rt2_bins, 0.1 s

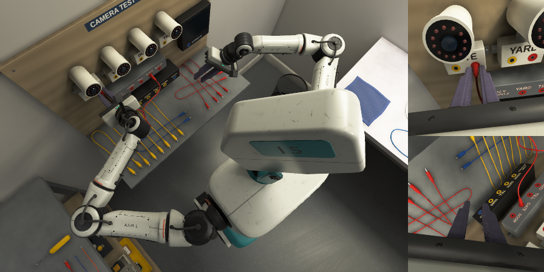R 529 -125 207, 36 46 -82, 50 64 58, 26. L 646 250 284, 93 12 -34, 13 -99 0, 16. Base. Camera 79 235 1038, 25 -24 -94, -60 -80 4

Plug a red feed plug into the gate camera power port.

0 128 128 128 128 128 128 203 128 128 128 128 128 128 208 128 128 128
